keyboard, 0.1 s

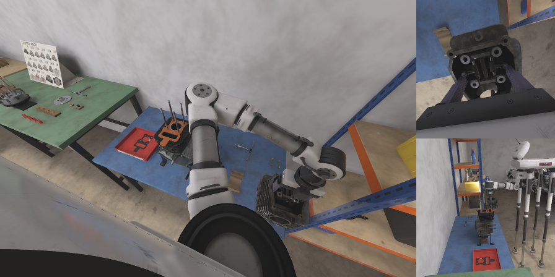R 295 526 175, 0 100 0, 93 0 -36, 88. Base. Head 21 50. Camera 792, 0 77 64, 100 0 0

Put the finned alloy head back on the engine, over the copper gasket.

> a6 r21 w6 z22
